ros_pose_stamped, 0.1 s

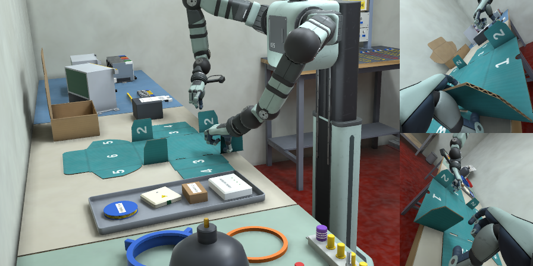R 385 -158 79, 15 27 -95, 47 83 31, 32, tips 13 8 91, 13 70 91, 5 37 62, -9 34 55. L 411 127 19, 10 -36 -93, -64 69 -34, 31, tips 13 -9 91, 13 -70 92, 5 -36 62, -8 -34 55. Base. Camera 871 1571 537, -26 -92 -29, -96 29 -5
right_pose: {position: {x: 0.3846, y: -0.1575, z: 0.0794}, orientation: {x: 0.254, y: 0.955, z: 0.152, w: 0.036}}
right_gripper: {position: 0.0322}
right_thumb: {thumb_x: 0.0127, thumb_y: 0.0084, thumb_z: 0.0913}
right_index: {index_x: 0.0129, index_y: 0.0699, index_z: 0.0913}
right_middle: {middle_x: 0.0049, middle_y: 0.0366, middle_z: 0.0624}
right_ring: {ring_x: -0.0086, ring_y: 0.0335, ring_z: 0.0553}
left_pose: {position: {x: 0.4111, y: 0.1267, z: 0.0186}, orientation: {x: 0.346, y: -0.919, z: 0.190, w: 0.015}}
left_gripper: {position: 0.0314}
left_thumb: {thumb_x: 0.0126, thumb_y: -0.0091, thumb_z: 0.0910}
left_index: {index_x: 0.0128, index_y: -0.0699, index_z: 0.0915}
left_middle: {middle_x: 0.0049, middle_y: -0.0362, middle_z: 0.0621}
left_ring: {ring_x: -0.0085, ring_y: -0.0337, ring_z: 0.0551}
base: {forward: 0.0000, left: 0.0000, turn_left: 0.000}

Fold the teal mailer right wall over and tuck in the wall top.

right_pose: {position: {x: 0.3857, y: -0.1952, z: 0.0766}, orientation: {x: 0.254, y: 0.955, z: 0.151, w: 0.036}}
right_gripper: {position: 0.0323}
right_thumb: {thumb_x: 0.0128, thumb_y: 0.0088, thumb_z: 0.0919}
right_index: {index_x: 0.0121, index_y: 0.0700, index_z: 0.0918}
right_middle: {middle_x: 0.0050, middle_y: 0.0361, middle_z: 0.0628}
right_ring: {ring_x: -0.0086, ring_y: 0.0335, ring_z: 0.0552}
left_pose: {position: {x: 0.4078, y: 0.1118, z: 0.0200}, orientation: {x: 0.346, y: -0.919, z: 0.191, w: 0.013}}
left_gripper: {position: 0.0315}
left_thumb: {thumb_x: 0.0128, thumb_y: -0.0092, thumb_z: 0.0910}
left_index: {index_x: 0.0130, index_y: -0.0702, index_z: 0.0915}
left_middle: {middle_x: 0.0049, middle_y: -0.0370, middle_z: 0.0627}
left_ring: {ring_x: -0.0084, ring_y: -0.0333, ring_z: 0.0558}
